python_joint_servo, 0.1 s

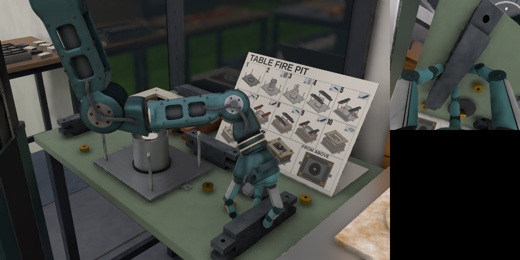R joints 1 7 89 -30 -70 -129, 467 -63 49, -1 0 -100, -66 75 0, 54, tips 0 -36 152, 31 18 153, -30 17 153. Torso joints 833. Base. Camera 332 -779 603, 1 90 -44, 100 -2 -2
arm.servo_j([0.026, 0.128, 1.562, -0.532, -1.228, -2.252])
arm.gripper.move(0.054)
arm.move_thumb(0.000, -0.036, 0.152)
arm.move_index(0.031, 0.018, 0.153)
arm.move_middle(-0.030, 0.017, 0.153)
torso.move(0.833)
base.move(0.000, 0.000, 0.000)

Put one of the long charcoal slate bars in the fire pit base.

arm.servo_j([0.030, 0.133, 1.552, -0.531, -1.220, -2.252])
arm.gripper.move(0.037)
arm.move_thumb(0.000, -0.029, 0.152)
arm.move_index(0.024, 0.014, 0.152)
arm.move_middle(-0.023, 0.014, 0.152)
